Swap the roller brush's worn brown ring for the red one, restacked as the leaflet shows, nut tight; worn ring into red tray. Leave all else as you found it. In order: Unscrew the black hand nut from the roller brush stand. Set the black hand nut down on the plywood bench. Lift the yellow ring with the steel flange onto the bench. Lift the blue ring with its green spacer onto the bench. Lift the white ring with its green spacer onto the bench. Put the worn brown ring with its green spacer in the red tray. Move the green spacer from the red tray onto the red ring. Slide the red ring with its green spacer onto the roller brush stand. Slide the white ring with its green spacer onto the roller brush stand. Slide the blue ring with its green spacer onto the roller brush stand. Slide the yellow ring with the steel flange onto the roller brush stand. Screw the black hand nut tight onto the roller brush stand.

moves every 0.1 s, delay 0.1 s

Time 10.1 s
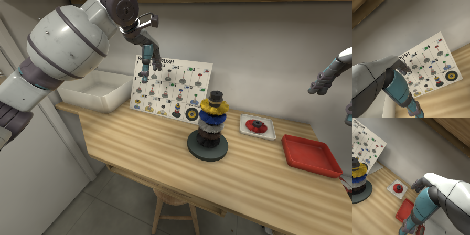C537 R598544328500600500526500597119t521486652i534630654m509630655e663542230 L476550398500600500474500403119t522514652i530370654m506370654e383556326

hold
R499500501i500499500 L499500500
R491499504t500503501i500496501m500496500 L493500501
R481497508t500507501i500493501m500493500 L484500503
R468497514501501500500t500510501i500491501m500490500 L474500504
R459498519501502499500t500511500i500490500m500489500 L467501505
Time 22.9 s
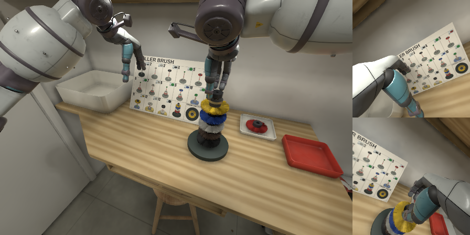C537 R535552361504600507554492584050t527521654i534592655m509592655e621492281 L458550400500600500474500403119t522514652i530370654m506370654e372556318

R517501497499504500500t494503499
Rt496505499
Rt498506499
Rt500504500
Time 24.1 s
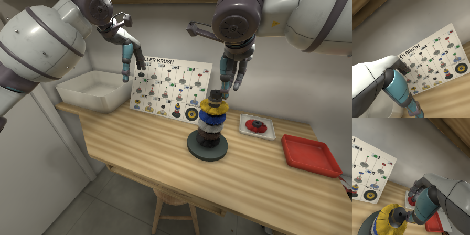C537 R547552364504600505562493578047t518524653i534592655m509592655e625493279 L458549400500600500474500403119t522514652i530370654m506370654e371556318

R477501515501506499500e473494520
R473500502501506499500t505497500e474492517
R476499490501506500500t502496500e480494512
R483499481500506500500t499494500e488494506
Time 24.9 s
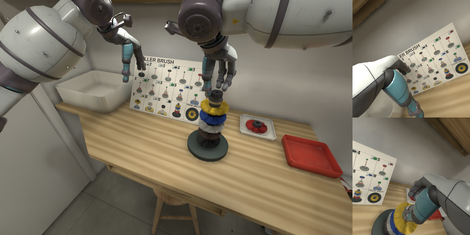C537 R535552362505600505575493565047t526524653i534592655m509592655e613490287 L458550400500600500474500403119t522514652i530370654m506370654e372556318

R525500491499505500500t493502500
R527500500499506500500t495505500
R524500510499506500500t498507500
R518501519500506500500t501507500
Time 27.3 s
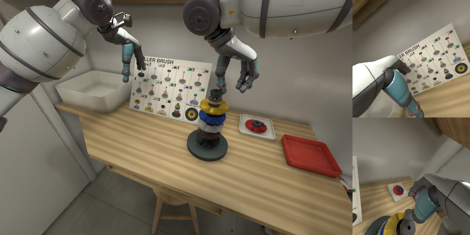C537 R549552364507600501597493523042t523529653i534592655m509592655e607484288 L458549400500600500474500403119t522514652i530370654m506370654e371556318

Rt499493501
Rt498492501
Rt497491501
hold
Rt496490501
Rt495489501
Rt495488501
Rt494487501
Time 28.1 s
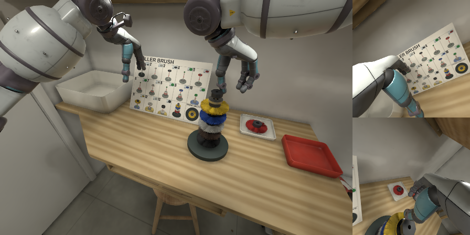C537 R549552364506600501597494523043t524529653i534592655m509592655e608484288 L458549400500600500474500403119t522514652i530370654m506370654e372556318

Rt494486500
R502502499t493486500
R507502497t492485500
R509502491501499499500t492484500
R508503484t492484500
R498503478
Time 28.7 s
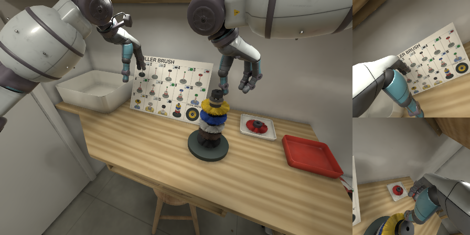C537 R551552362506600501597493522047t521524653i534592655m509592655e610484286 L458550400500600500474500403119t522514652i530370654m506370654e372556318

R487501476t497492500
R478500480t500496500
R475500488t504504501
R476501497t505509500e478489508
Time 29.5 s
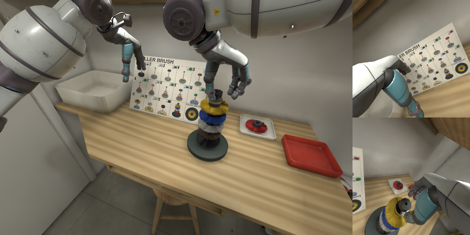C537 R538553355507600502597492523049t521523653i534592655m509592655e601478288 L458550400500600500474500403119t522514652i530370654m506370654e371556318

R495502507e494502504
Re499499500
hold
R500500499
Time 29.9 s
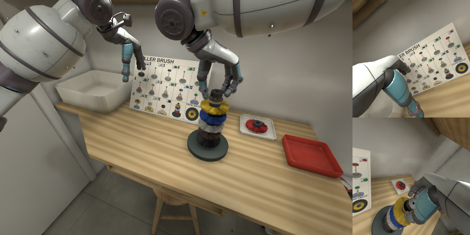C537 R534553358507600501597493523048t521524653i534592655m509592655e597478290 L458550400500600500474500403119t522514652i530370654m506370654e371555318

hold
hold
hold
hold
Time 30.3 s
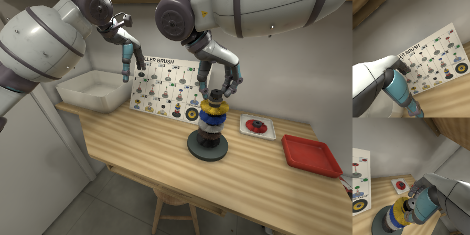C537 R534553358507600502597493523048t521524653i534592655m509592655e597478290 L458550400500600500474500403119t522514652i530370654m506370654e371556318

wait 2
R500499500
hold
R501500500
hold
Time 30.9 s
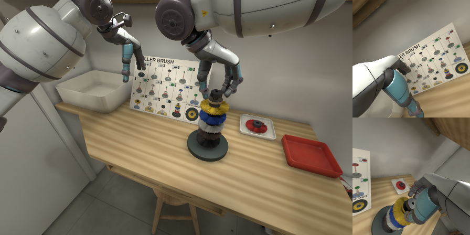C537 R535553358507600502597493523048t521524653i534592655m509592655e597478290 L458550400500600500474500403119t522514652i530370654m506370654e371556318

hold
Rt500501500i500498500m500498500
R499500500500499500500t500505500i500494500m500494500
R500500500500498500500t500508500i500491500m500491500
R500500500500498500500t500511500i500489500
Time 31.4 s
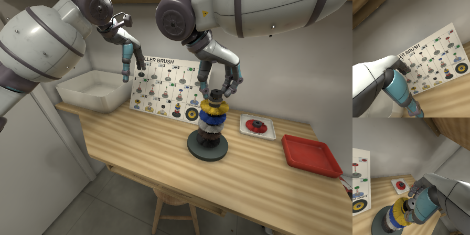C537 R535553358507600502597493524044t521525653i534590655m509590655e597478290 L458550400500600500474500403119t522514652i530370654m506370654e371556318

R500500500500498500500t500505500i500495500m500495500
R500500500500496500500t500502499i499499499m500498499
R500500500500488500500t500508498i499498499m499495498
R500500499500478500500t501514496i499494498m499492497
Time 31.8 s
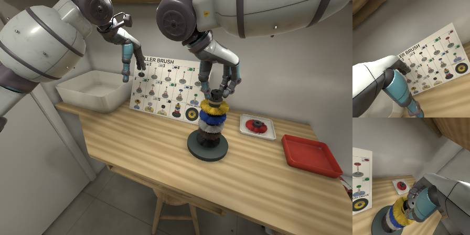C537 R535553358507600502596493528033t522530654i534582655m509584655e598478289 L458550400500600500474500403119t522514652i530370654m506370654e371556318

R501500498500466501500t501514497
R501500498500458501500t500514497
R501500498500453501500t500515497i499494499m500491497e555528476
R501500499500452501500t499515496e560548479
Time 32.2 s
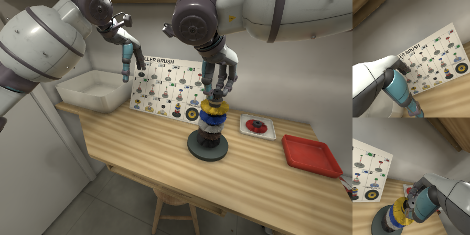C537 R534553358505600504574493567030t523532653i534581654m508584654e610480283 L458550400500600500474500403119t522514652i530370654m506370654e371556318

R502500499500452501500
R502500499500452501500t498515496
R502500499500454501500
R503500499500456501500
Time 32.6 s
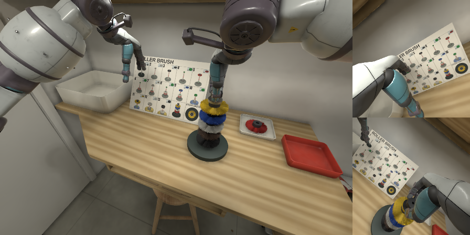C537 R534553358502600507514493599030t523532653i534581654m508583654e632496273 L458550400500600500474500403119t522514652i530370654m506370654e371556318

R503500500499459501500
R503500501499463502500
R502499501499473502500
R502498501500483502500
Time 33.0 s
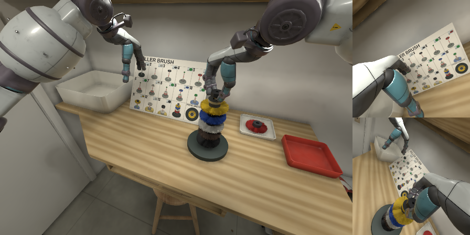C537 R535553357498600506456493590030t522532653i534581654m508584655e642507265 L458550400500600500474500403119t522514652i530370654m506370654e371556318

R502498501500491501500e502503498
R502498501
R501498501
hold
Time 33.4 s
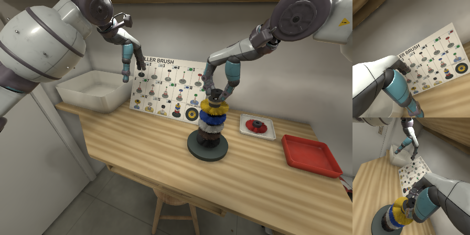C537 R535553357496600506442493581030t523532653i534581654m508584655e644510264 L458550400500600500474500403119t522514652i530370654m506370654e371556318

Rt497514496
hold
hold
R501498501500507500500
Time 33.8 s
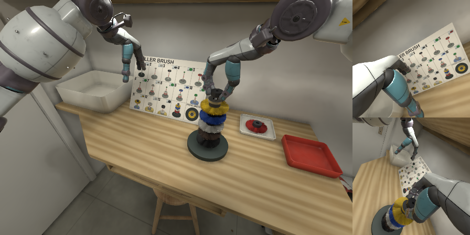C537 R535552357496600506442493581030t522532653i534581654m508584655e644510265 L458550400500600500474500403119t522514652i530370654m506370654e371556318

R501497501500516500500
R501496501500517500500
R501497501500512500500
R502498501500506500500
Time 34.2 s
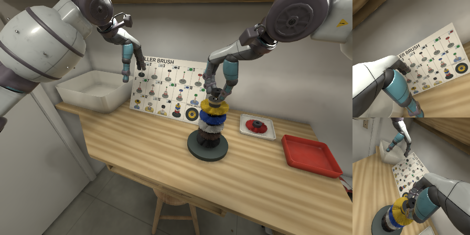C537 R535552358497600507457493590030t521532653i534580654m508584655e643507265 L458550400500600500474500403119t522514652i530370654m506370654e372556318

hold
hold
R500497500
R500493500t498519495i499493498m500489496
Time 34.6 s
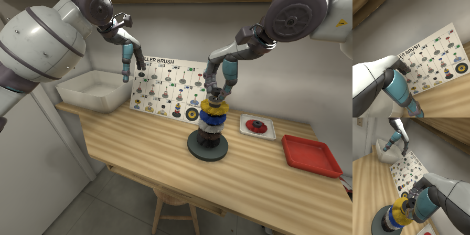C537 R535551357497600507460493591030t521532653i534580654m508584655e642506265 L458550400500600500474500403119t522514652i530370654m506370654e371556318

R500486499500501500500t499520495i499492498m500488496
R502481496500502500500t499514497i499496499m500491497e498488496
R507481486499504500500t500513497
R514485475499507500500
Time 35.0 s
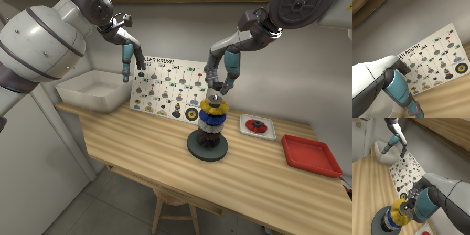C537 R535545356497600507462493592030t520532653i534580654m509584655e642503264 L458550400500600500474500403119t522514652i530370654m506370654e371555318

R521496466500510500500
R524509462500514499500t501515497
R523524464499519499500t501517496i499494498m500489496e515502475
R519534469499523500500t501520495i499493498m500488496e508501484
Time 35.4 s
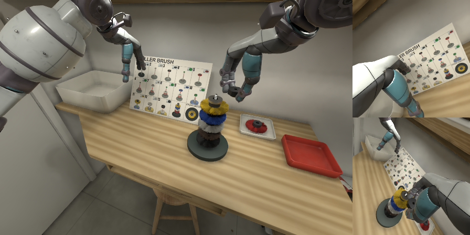C537 R544545342498600507478493597030t520531653i534580654m509584655e648502254 L458549400500600500474500403119t522514652i530370654m506370654e371556318

R514542476499526500500t501521494m500488495
R511547481498529499500
R508551486498531499500
R506552490499532499500e483506534
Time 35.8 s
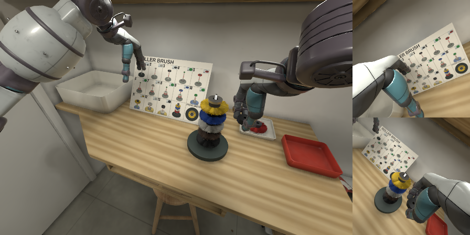C537 R550563332500600505517495598029t520532652i534580654m509584654e650504251 L458550400500600500474500403119t522514652i530370654m506370654e371556318

R504553493499530500500e481511537
R503553495499526500500e480517537
R502554496499522499500e481521536
R501553497499518499500e483524532
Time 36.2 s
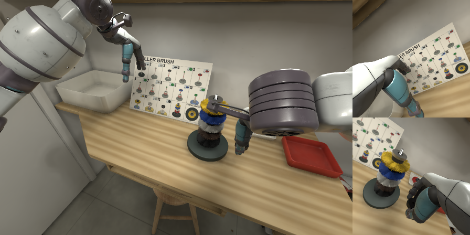C537 R552585329501600504555496584029t520532652i534580654m509584654e644509264 L458550400500600500474500403119t522514652i530370654m506370654e371556318

R500551499499514500500e486526527
R500547500499510500500t502520495
R500535500500506499500t502517496i499494498m500489496
R499523499t502519495m500488496
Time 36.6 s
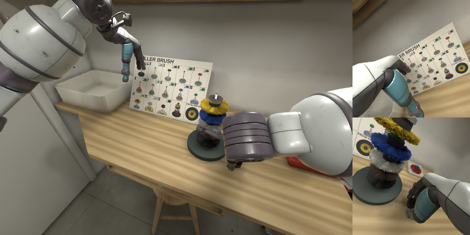C537 R552605328502600502570497572029t520532653i534580654m509584654e638519274 L458549400500600500474500403119t522514652i530370654m506370654e371555318

R500514499t501517496m500489496
R500510500500500500500t500513497i499496499m500491497
hold
hold
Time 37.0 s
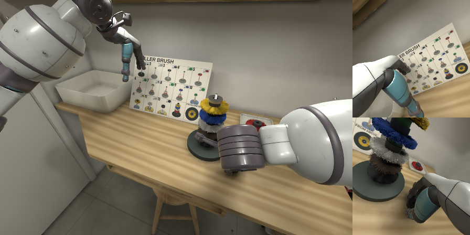C537 R552611328502600502570497571030t520532653i534580654m509584654e637524277 L458549400500600500474500403119t522514652i530370654m506370654e371555318

R500502500t501516496i499495498m500490496
Rt502518496i499494498m500488496
Rt501515497i499495499m500491497
R500501500t500505499i500498500m500497499
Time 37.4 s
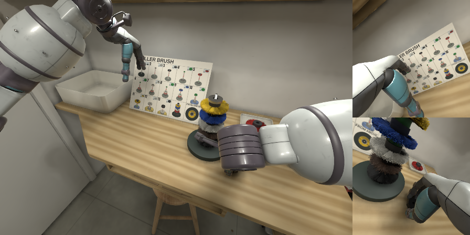C537 R552611328502600502570497571030t520532653i534580654m509584654e637524277 L458549400500600500474500403119t522514652i530370654m506370654e371555318

Rt500499500i500501500m500501500
hold
Rt500499500i500501500
Rt500498500m500500499
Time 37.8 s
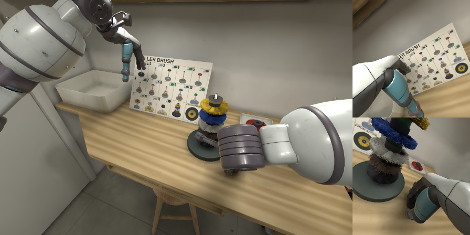C537 R552611328502600502570497571032t520531653i534582654m509586655e637524277 L458549400500600500474500403119t522514652i530370654m506370654e371555318

Rt500496500i500503500m500502500
Rt500491500i499510500m500507500
R500499500t501486501i499515500m500511500
R500491500t501485501i499511500m500508500
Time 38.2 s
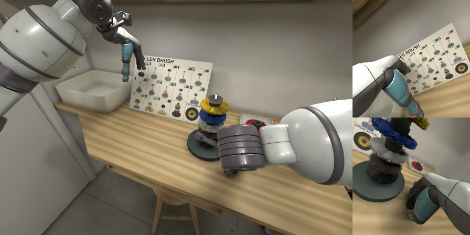C537 R552611328502600502570497571042t520527652i534588654m509591654e637524277 L458549400500600500474500403119t522514652i530370654m506370654e371555318

R500480500i500505500
R500464500501500501500t501500500
R500453500502500503500t500504500e507473486 Le501500500
R499447500503500504500
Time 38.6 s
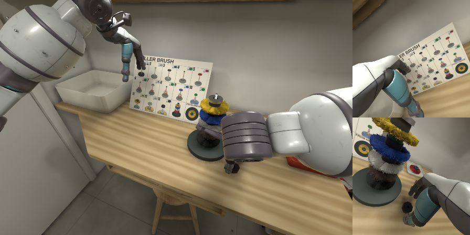C537 R552600328501600504570497571060t522516653i534596654m509597654e638520275 L458549400500600500474500403119t522514652i530370654m506370654e371555318

R499446502504500505500
R499447504506500507500
R498447506507500509500e510482477
R496448508507500510500e510483478
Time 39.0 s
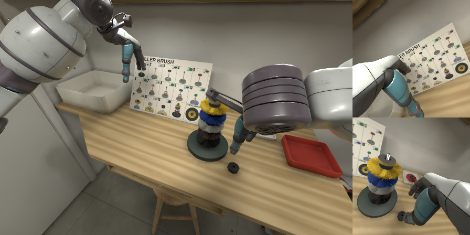C537 R551578329493599511571497571057t521519653i534596654m509597654e642511267 L458550400500600500474500403119t522514652i530370654m506370654e372556318

R493449512508499510500e509486481
R490452517508499510500e504489488
R487457523508500509500e498490498
R483465531507500508500
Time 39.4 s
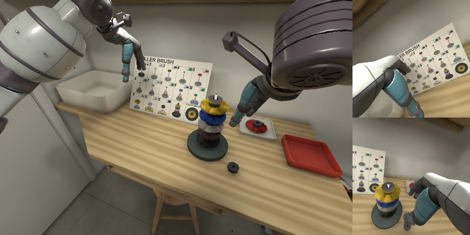C537 R547556336479595522570500571057t521519653i534596654m509597654e645504260 L458549400500600500474500403119t522514652i530370654m506370654e372556318

R479475537506500506500
R478487538504500504500
R479496535503500503500
R485500525502500502500
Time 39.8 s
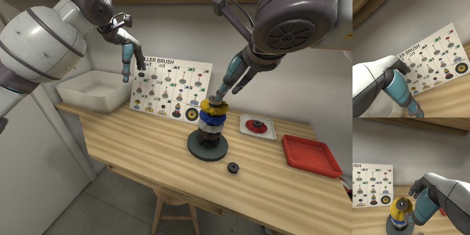C537 R539547351472592528570500571057t521519653i534596654m509597654e640502266 L458550400500600500474500403119t522514652i530370654m506370654e372556318

R492500514
R497500505501500501500e498498502
hold
hold
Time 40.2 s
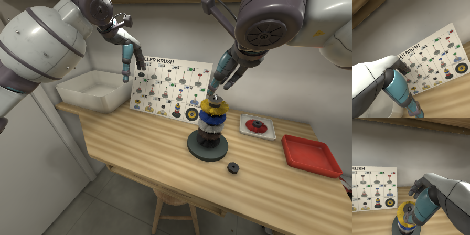C537 R535547357470591529570501571057t521519653i534596654m509597654e636502272 L458550400500600500474500403119t522514652i530370654m506370654e372556318

hold
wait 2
Rt500499500i500502501m500499500
Rt500492501i498510502m499488496
Rt500481501i494521501m498469476
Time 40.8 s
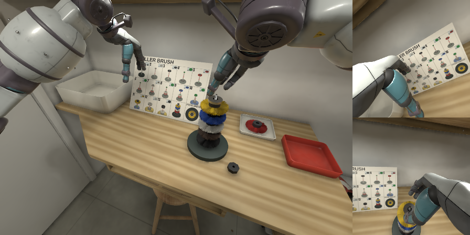C537 R535547357470591529570500571058t521519653i534598655m509596654e636502271 L458550400500600500474500403119t522514652i530370654m506370654e372556318

Rt500474500i492523500m499461452
Rt500478498i491518498m501474452
Rt500485497i493512496m501489469
Rm501499486
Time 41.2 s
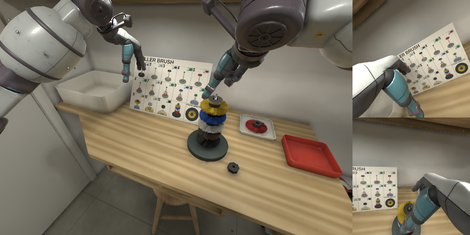C537 R535547357470591529570500571078t521492653i524625655m508556604e636502271 L458550400500600500474500403119t522514652i530370654m506370654e372556318

Rm500499493
Rm500500495
hold
hold
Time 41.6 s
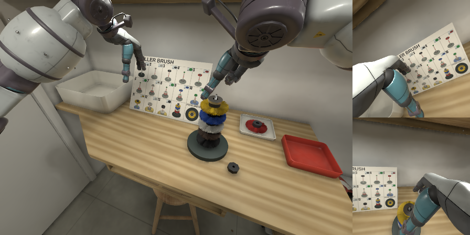C537 R535547357470591529570500571082t521487652i521624654m508555593e636502271 L458550400500600500474500403119t522514652i530370654m506370654e372556318

hold
R501507500
R502514500
R502525500
R501531500
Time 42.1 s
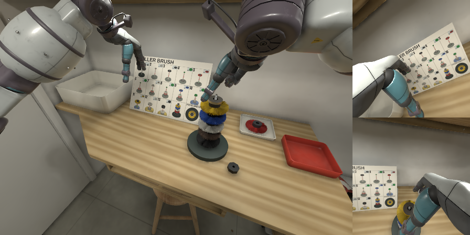C537 R536550357470591529570500571082t521487652i521624654m508555593e636503272 L458550400500600500474500403119t522514652i530370654m506370654e372556318

R500528500
R500520500
R500513500
R500510499e501502500
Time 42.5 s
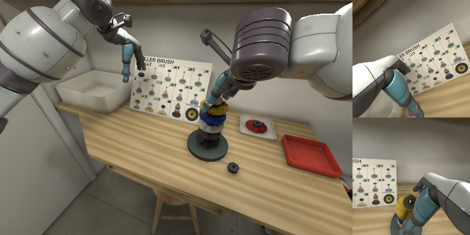C537 R536561357470591529570500571082t521487652i521624654m508555593e637509273 L458550400500600500474500403119t522514652i530370654m506370654e372556318

hold
R500501500
hold
hold
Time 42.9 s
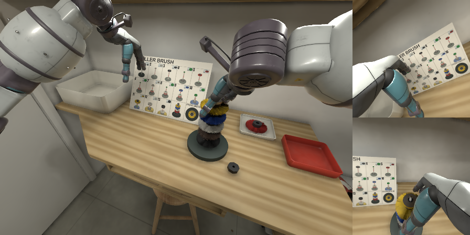C537 R536563357470591529570500571082t521487652i521624654m508555593e637510273 L458550400500600500474500403119t522514652i530370654m506370654e372556318

hold
Rt500508501i500498500
Rt500511501i500495500
Rt500513501i500493500
Rt500511501i500494499
Rt500511500i500496498
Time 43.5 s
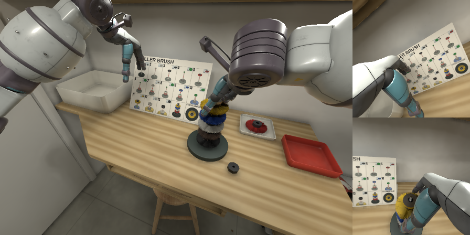C537 R536563356470591529570500571068t521497653i522616656m508555593e637510273 L458550400500600500474500403119t522514652i530370654m506370654e372556318

Rt500507500i500505499
Rt500501500i500502500
Rt500509501i500492501m500500498
Rt501517501i501481501m500499496
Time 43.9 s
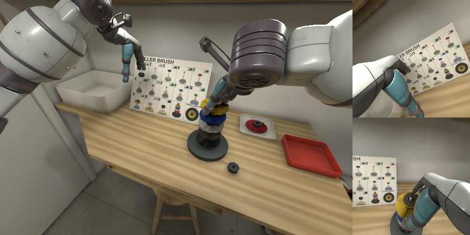C537 R536563356470591529570500571061t521504653i522616655m508555593e637510273 L458550400500600500474500403119t522514652i530370654m506370654e372556318

Rt501522500i501478501
Rm500500496
Rt501522499i502480500m501500496
Rm501500496
